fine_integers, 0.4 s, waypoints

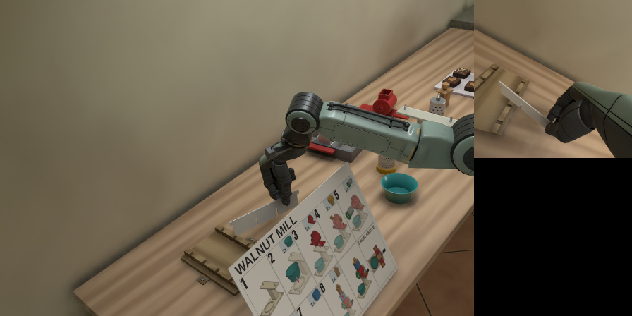R 554 175 951, -23 9 -97, 93 -27 -25, 0, tips 19 47 149, 27 64 148, 5 62 146, -13 49 80. Base. Camera -20 924 1692, 58 -61 -54, -76 -64 -9
55415,17497,95072,-23447,-17497,1986,0,1865,4710,14877,2706,6360,14796,530,6201,14559,-1324,4861,8008,0,0,0

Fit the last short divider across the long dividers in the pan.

56589,3358,96506,-26120,-13731,1332,0,2250,6795,14092,2655,5381,14378,605,5347,14085,-1323,4869,8008,7,0,1
